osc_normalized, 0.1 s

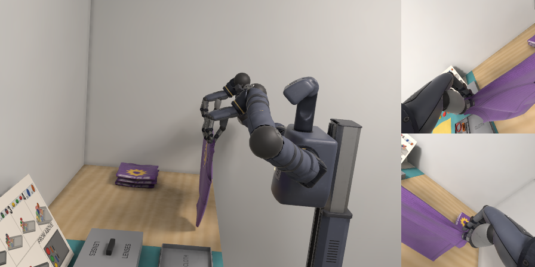R 412 -270 1182, 17 0 -99, 98 2 17, 0, tips 15 38 125, 21 53 126, 3 51 126, -12 47 122, -28 49 109. L 403 157 1183, 17 1 -98, -98 -2 -17, 0, tips 15 -37 125, 22 -52 126, 5 -52 126, -13 -47 122, -28 -49 109. Base. Camera 464 1725 1536, -1 -98 -21, -100 -1 9

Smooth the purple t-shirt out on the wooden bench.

[0.029, 0.002, -0.025, 0.005, -0.006, 0.007, 1.00, 0.000, 0.000, 0.000, 0.000, 0.000, 0.000, 0.000, 0.000, 0.000, 0.000, 0.000, 0.000, 0.000, 0.000, 0.000, 0.032, 0.001, -0.024, -0.005, -0.005, -0.007, 1.00, 0.000, 0.000, 0.000, 0.000, 0.000, 0.000, 0.000, 0.000, 0.000, 0.000, 0.000, 0.000, 0.000, 0.000, 0.000, 0.000, 0.000, 0.000]
